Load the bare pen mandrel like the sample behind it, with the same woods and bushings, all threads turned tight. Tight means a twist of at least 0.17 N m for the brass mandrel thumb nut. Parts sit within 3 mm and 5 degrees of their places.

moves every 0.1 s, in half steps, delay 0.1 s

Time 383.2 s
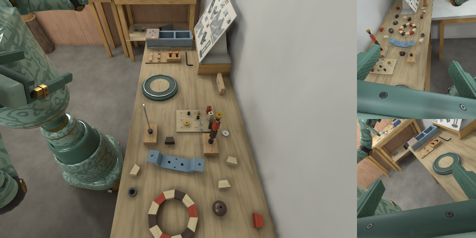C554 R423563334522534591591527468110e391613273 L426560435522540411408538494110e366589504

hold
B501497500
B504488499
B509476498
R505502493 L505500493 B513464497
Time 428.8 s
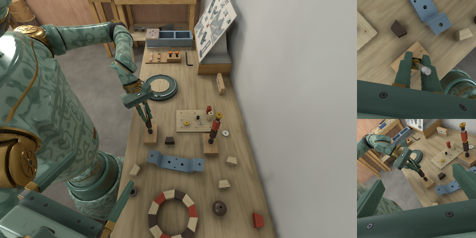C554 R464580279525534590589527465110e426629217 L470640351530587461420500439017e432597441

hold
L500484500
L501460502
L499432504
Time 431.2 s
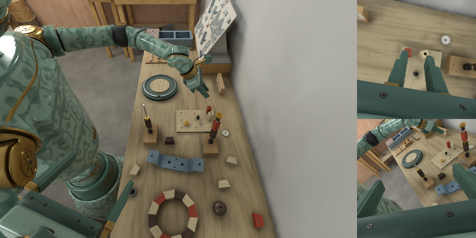C554 R464580279526534590589527464110e426629217 L534638383559581499499499400027e442595425

L516578508501488498500e506528470
L505548503501492498500e503514482
L498524499
hold
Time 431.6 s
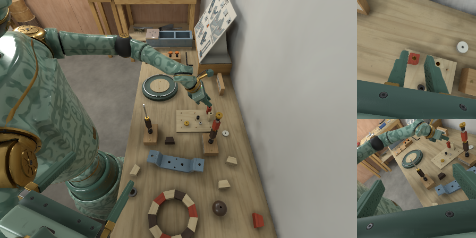C554 R464580279526534590589527464110e426629217 L538654385560580505509499400027e443601419

L498500499
hold
L504506501
L514518502
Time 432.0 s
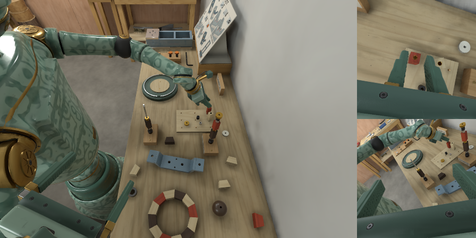C554 R464580279525534590589527465110e426629217 L538655385560580505509500400027e443602419

L516530500
L513536499
L504536499
L500532500
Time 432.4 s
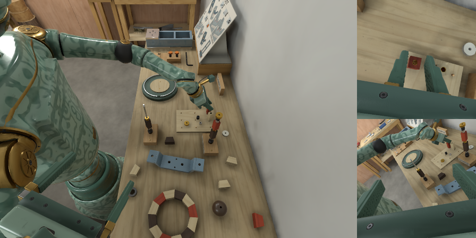C554 R464580279526534590589527464110e426629217 L541661386560580505509500400027e444605414

L498524499
hold
hold
hold
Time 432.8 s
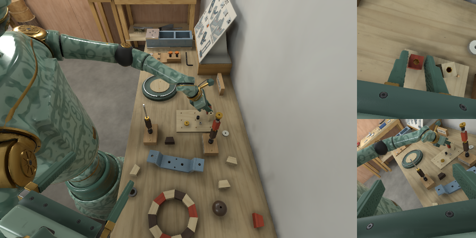C554 R464580279526534590589527465110e426629217 L541665385560580505509500400027e443608412

L499498502500500500495
hold
L500500500500500500495
hold
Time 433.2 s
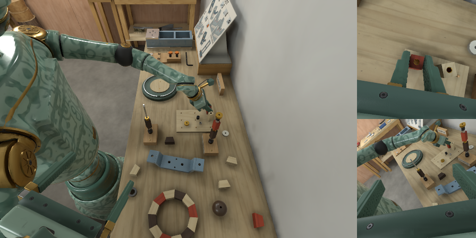C554 R464580279526534590589527465110e426629217 L541665386560580505509500400019e443607412

L498500499500500500495
hold
L500488500
L500468500
L496438499
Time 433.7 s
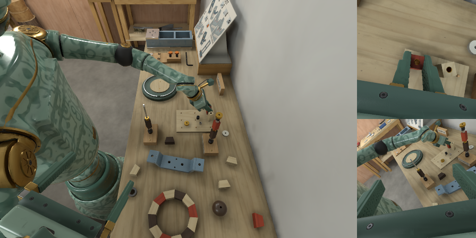C554 R464580279526534590589527465110e426629217 L541665385560580505509500400019e443607412

L490412497500504500500
L481400495500508500500
L473396491500510500500
L466394489500514500500
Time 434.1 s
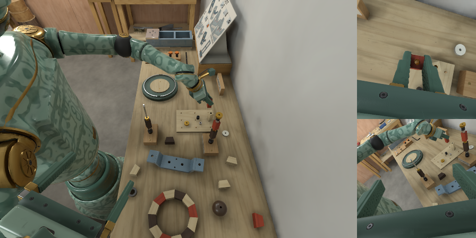C554 R464580279525534591589527465110e426629217 L539649385560580503506500400019e443599419

L460398485499518502500
L457400484499518502500
L453400483499518502500
L445404481500522500500
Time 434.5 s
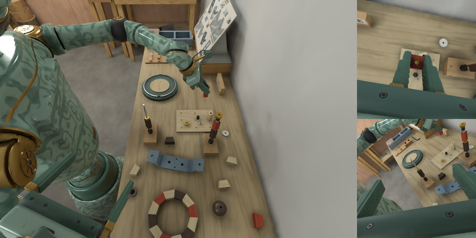C554 R464580279525534591589527465110e426629217 L532627382561580497495500400019e441587428

L433412478500526500500
L422426475499528502500
L410440474499530502500
L402460472499532502500
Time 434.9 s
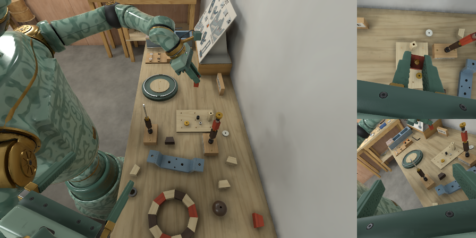C554 R464580279525534591589527465110e426629217 L518609378559579487478500402019e436577437

L394478472499534502500
L388494470499536502500
L388502471499536502500
L388504470499536502500
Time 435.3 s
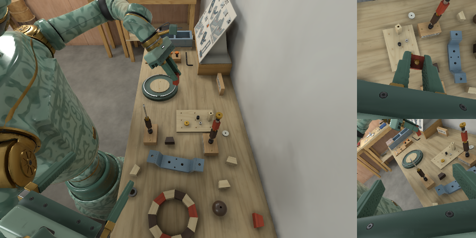C554 R464580279525534591589527465110e426629217 L497604372555579474456500410019e428575446

L388504470498534501500
L391506467499536502500
L398508463499536502500
L426510460499532502500
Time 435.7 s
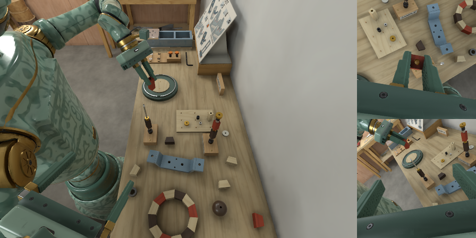C554 R464580279525534591589527465110e426629217 L474605366547579461436500423019e421577453

L466510458498526501500
L494508467499516502500
L504504485
hold
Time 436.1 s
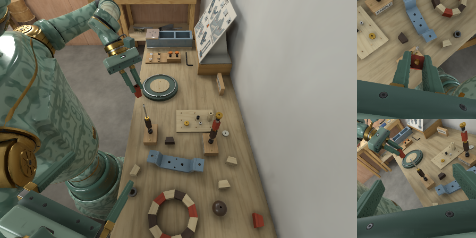C554 R464580279526534590589527465110e426629217 L465607359538580454423500436019e423579452

hold
hold
L510502484
L518504470
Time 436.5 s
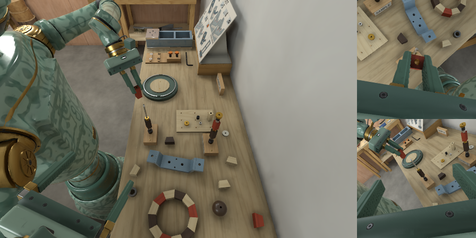C554 R464580279526534590589527465110e426629217 L465607358538580453423500436019e423579451

L521508466
L518510472
L510512484
L503514495
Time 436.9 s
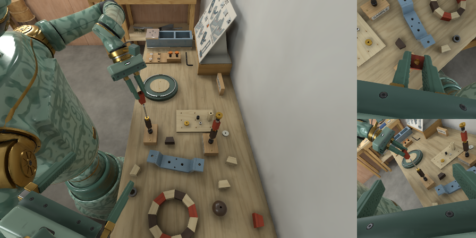C554 R464580278526534590589527464110e426629217 L469609352538580454423500436019e429579446

L500516500
L498522501
L498540501
L498560499
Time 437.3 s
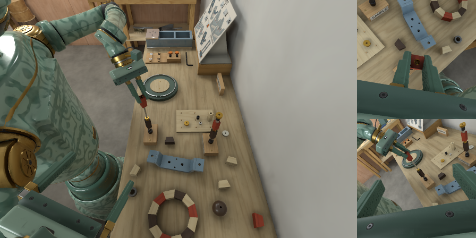C554 R464580279526534590589527465110e426629217 L470613351538580453423500436019e429581446

L498570499
L496570499500502500500
L496552501
L496532499
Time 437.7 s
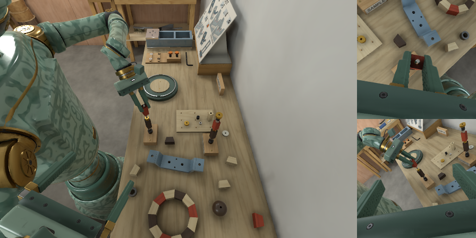C554 R464580279526534590589527465110e426629217 L470626351538580454423500437019e429590446

L496516499
hold
hold
hold
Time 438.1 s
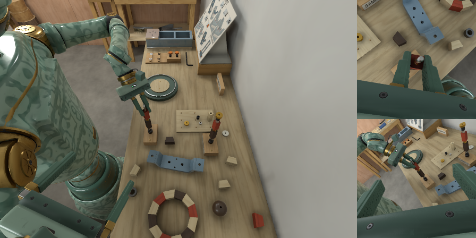C554 R464580279525534590589527465110e426629217 L470631351538580453423500437019e428593446

L496498499499500502510
hold
hold
L500498500
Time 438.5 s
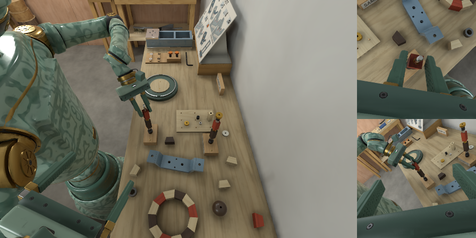C554 R464580279526534590589527465110e426629217 L470631351538580453423500437029e428593446

L501486502
L499462502
L494432509
L484410521
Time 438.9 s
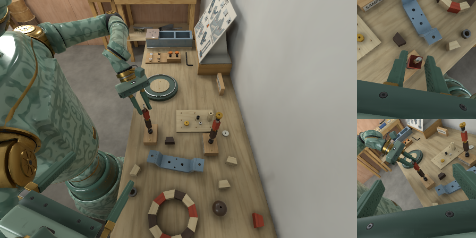C554 R464580279525534590589527465110e426629217 L470626352538580453423499437029e428591446

L504412532502492501500
L545432535503482503500
L585460531505474505500
L608484522504470507500
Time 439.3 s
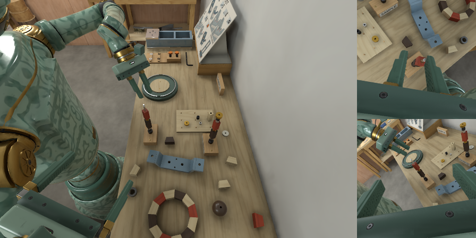C554 R464580279526534590589527465110e426629217 L474610358540581457428499431029e427580448

L617502518506468508500
L619512519507466506500
L613524519507468504500
L608540520507472504500
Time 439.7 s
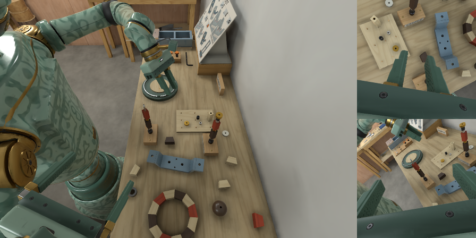C554 R464580279526534590589527464110e426629217 L498610362543585470445498416029e434576439

L596562519505476503500
L582580518503480503500
L566596515504484501500
L554604514502488501500
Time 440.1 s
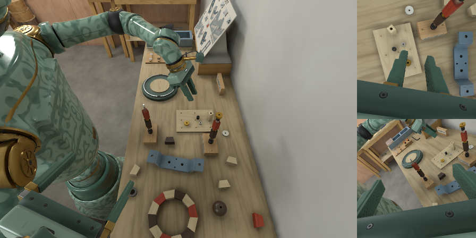C554 R464580279526534590589527464110e426629217 L517624365544588480460499409029e441581428

L542610513502490501500
L536612514502492501500
L527600509502494499500
L515580504501496498500
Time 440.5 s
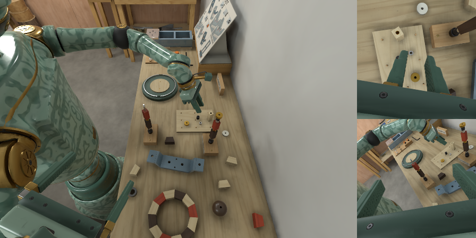C554 R464580279526534590589527464110e426629217 L526646368544589484466499406029e444592421

L504552501501496498500
hold
hold
hold
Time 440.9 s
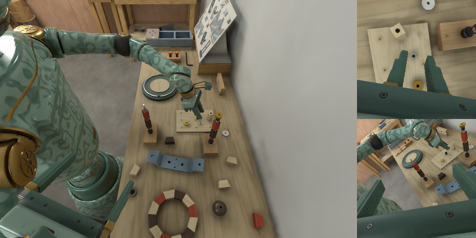C554 R464580279526534590589527465110e426629217 L527655368545588485468500405029e444599418

hold
L506520500500500500496
L511542497
L514558495
L512560495
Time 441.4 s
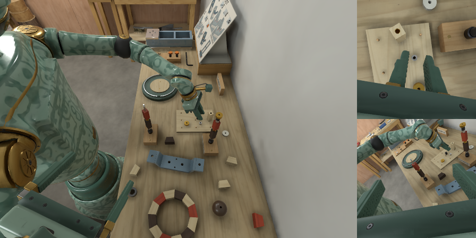C554 R464580279526534590589527465110e426629217 L528659368544588485468500405025e444601416

L507552498
L501538498
L498522499
hold
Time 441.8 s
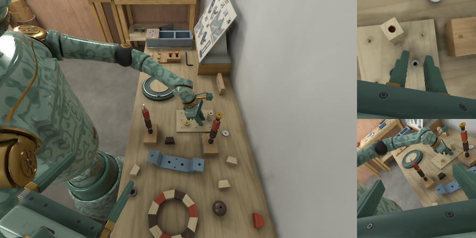C554 R464580279526534590589527464110e426629217 L530670367544588485468500405025e444607410

L500500500
L500498500
L500498500500500500495
hold
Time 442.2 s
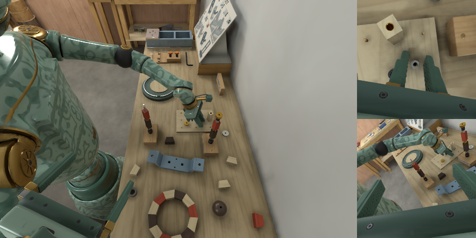C554 R464580279526534590589527465110e426629217 L530671367544588485468500405025e444608410

L500498500500500500495
hold
L498498499500500500495
hold
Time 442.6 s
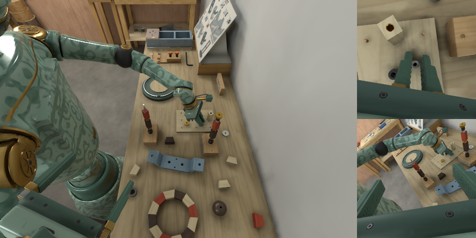C554 R464580279526534590589527465110e426629217 L530671367544588485468500405012e444608410

L499500502500500500497
hold
L498496499500500500497
L498476499500500500497
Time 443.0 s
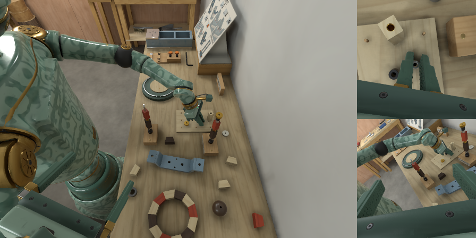C554 R464580279526534590589527465110e426629217 L530671367544588485468500405011e444608410

L498448499500500500497
L492418498500502500504
L484398498500504500500
L476388498500504500500
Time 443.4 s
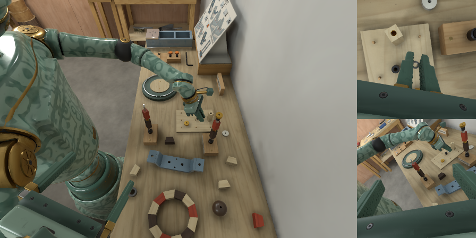C554 R464580279525534590589527465110e426629217 L529659367545588485467500406011e444603414

L468388496500506500500
L462386494499508502500
L458388493499508502500
L450392493499512502500
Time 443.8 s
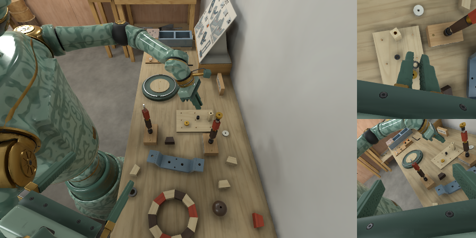C554 R464580279525534591589527465110e426629217 L522635366544588482463500407011e443589422

L440400492499514502500
L423412492499518502500
L409426491499522502500
L395450491499526502500
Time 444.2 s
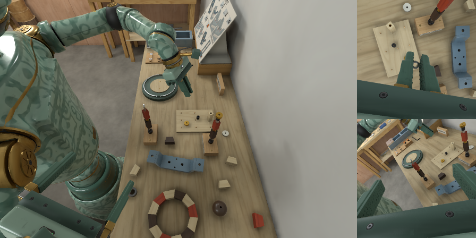C554 R464580279525534591589527465110e426629217 L509616364542588478453500412011e440577430

L386470493499528502500
L380490493499530502500
L378502493499532502500
L379508487499532502500
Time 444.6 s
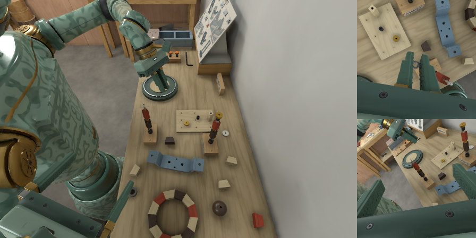C554 R464580279525534591589527465110e426629217 L485611363537588470437500423011e432573441

L389510483499532502500
L427512472499528502500
L468512465499520502500
L493508473499510502500
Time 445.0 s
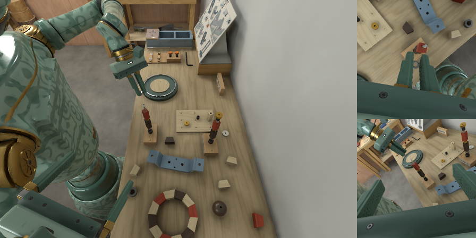C554 R464580279525534590589527465110e426629217 L467613359530588463422500437011e427575447

hold
hold
hold
L508502486
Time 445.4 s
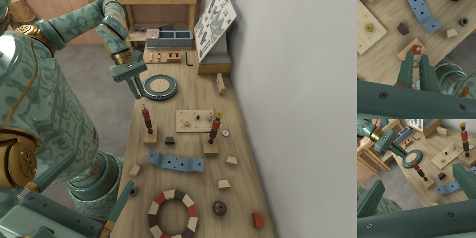C554 R464580279526534590589527465110e426629217 L467613357529588462421500439011e429576445

L515504473
L516508469
L514510477
L507512487
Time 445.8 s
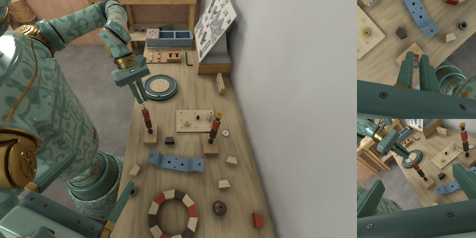C554 R464581278526534590589527465110e426629217 L469615352528588463421500439011e432576442

L501512496
L498512499
L498514501
L498526501
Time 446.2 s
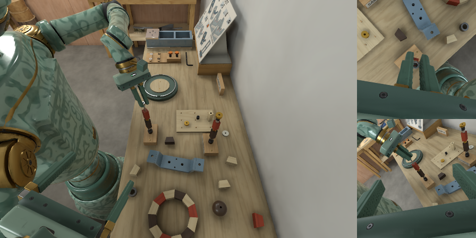C554 R464580279526534590589527465110e426629217 L470618351529588462421500439011e433577440

L498536501
L498534501
L498526499
L498514499
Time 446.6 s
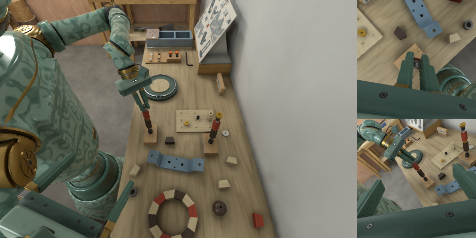C554 R464580279526534590589527465110e426629217 L470624351529588462421500439011e433581441

L498504499500502500500
hold
hold
L498500499500500500516
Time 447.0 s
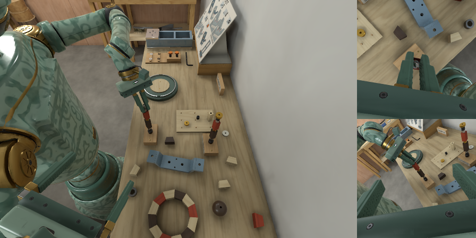C554 R464580279526534590589527465110e426629217 L470625351529588462420500440011e433582441

hold
hold
hold
L499496502
L497476505
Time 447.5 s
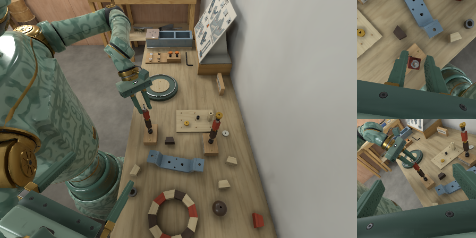C554 R464580279526534590589527465110e426629217 L470625351529588462420500440027e433582441

L493454513500498500500
L495430528500496500500
L506424541500490500500
L544442545500480500500
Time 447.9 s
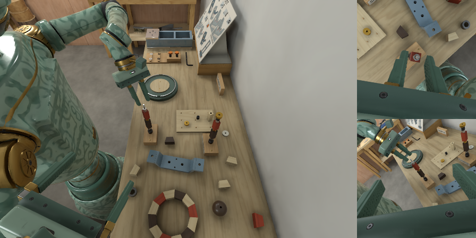C554 R464580279525534591589527465110e426629217 L469615355529588463422500438027e431578443

L583474538502470501500
L607494534502466501500
L611502533500464500500
L609510533501464498500
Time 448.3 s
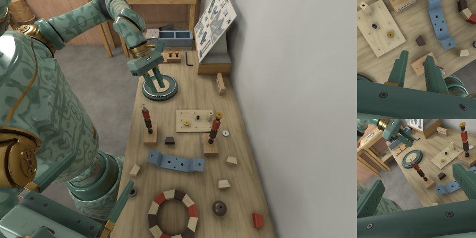C554 R464581279526534590589527464110e426629217 L486609362536588470436499423027e431573442

L607524534501464498500
L599542532501468498500
L591560532501470498500
L575576528501474498500
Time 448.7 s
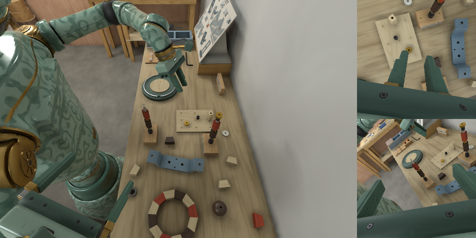C554 R464580279526534590589527464110e426629217 L507615369542588479456499410027e436575436

L560588524502478499500
L548598521502482499500
L541604519501484498500
L535606515501486498500
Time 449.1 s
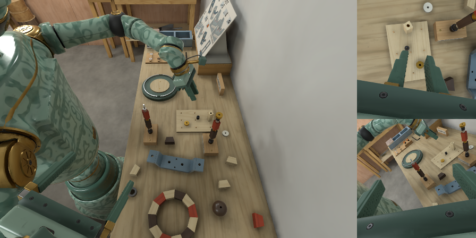C554 R464580279526534590589527464110e426629217 L520633374544589486470499405027e440584430

L527602513501486498500
L516584508501490498500
L507560504501492498500
L500532500
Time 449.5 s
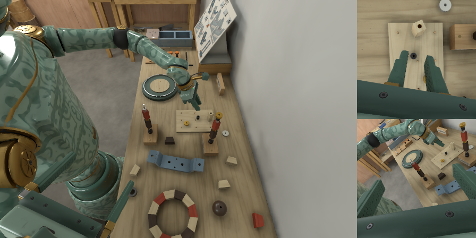C554 R464580279526534590589527464110e426629217 L525652377546588489478499402027e441596425

hold
hold
hold
hold
L505520497
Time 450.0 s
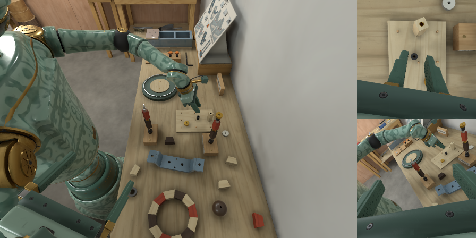C554 R464580279526534590589527465110e426629217 L525655377546588490480500402027e441598425

L511540497
L514556495
L511558497
L505552497
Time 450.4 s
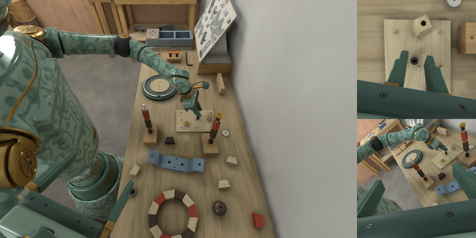C554 R464580279526534590589527464110e426629217 L527664376546588490480500402027e442602421

L502538499
L500520500
hold
hold
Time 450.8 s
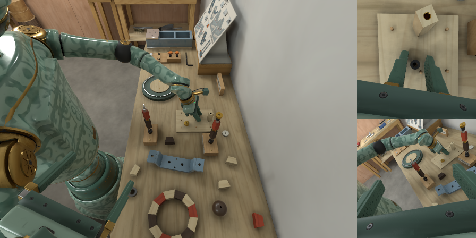C554 R464580279526534590589527465110e426629217 L528671376546588490480500402027e442607418

hold
L500498500500500500495
hold
L500498500500500500495
hold
